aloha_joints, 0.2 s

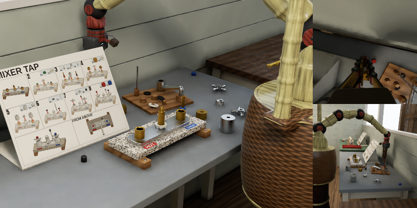R joints -23 53 19 53 0 55 -2, 743 304 103, 0 0 -100, 43 -90 0, 6. Torso joints 294. Base. Camera -809 1242 810, 72 -57 -40, -60 -80 4
[-0.403, 0.922, 0.337, 0.919, -0.003, 0.959, -0.040, 0.05, 0.294, 0.000, 0.000, 0.000]

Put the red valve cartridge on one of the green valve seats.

[-0.402, 0.858, 0.313, 0.939, -0.002, 1.031, -0.041, 0.00, 0.294, 0.000, 0.000, 0.000]
